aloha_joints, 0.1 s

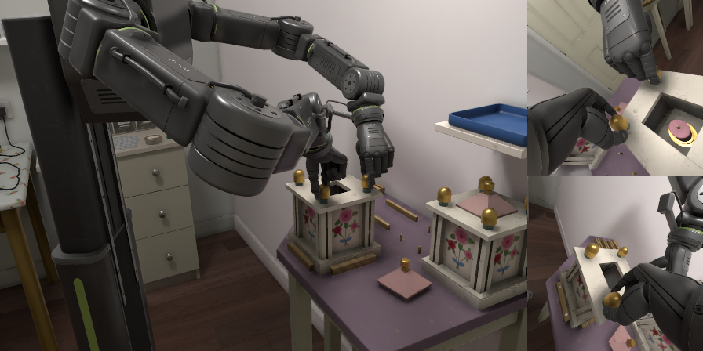R joints 65 45 -93 124 47 -50 27, 392 -39 177, -1 -2 -100, 48 87 -2, 13, tips 12 22 104, 14 59 106, 5 36 60, -8 33 53, -18 33 49. L joints 76 31 -98 93 92 -42 -26, 490 10 177, 0 2 -100, -14 99 2, 13, tips 13 -23 104, 12 -60 105, 5 -36 62, -8 -33 54, -18 -33 49. Torso joints 850. Base. Camera 352 -877 555, -8 92 -37, 100 6 -6
[1.322, 0.541, -1.713, 1.618, 1.598, -0.731, -0.457, 0.16, 0.013, -0.023, 0.104, 0.012, -0.060, 0.105, 0.005, -0.036, 0.062, -0.008, -0.033, 0.054, -0.018, -0.033, 0.049, 1.126, 0.782, -1.625, 2.160, 0.828, -0.873, 0.463, 0.16, 0.012, 0.022, 0.104, 0.014, 0.059, 0.106, 0.005, 0.036, 0.060, -0.008, 0.033, 0.053, -0.018, 0.033, 0.049, 0.850, 0.000, 0.000, 0.000]

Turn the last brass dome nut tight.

[1.213, 0.587, -1.624, 1.824, 0.905, -0.827, 0.524, 0.16, 0.012, -0.023, 0.105, 0.012, -0.058, 0.105, 0.005, -0.036, 0.062, -0.008, -0.033, 0.055, -0.018, -0.033, 0.050, 1.279, 0.742, -1.731, 1.971, 1.506, -0.742, -0.479, 0.16, 0.013, 0.022, 0.105, 0.013, 0.059, 0.106, 0.005, 0.036, 0.062, -0.008, 0.033, 0.055, -0.018, 0.033, 0.051, 0.850, 0.000, 0.000, 0.000]
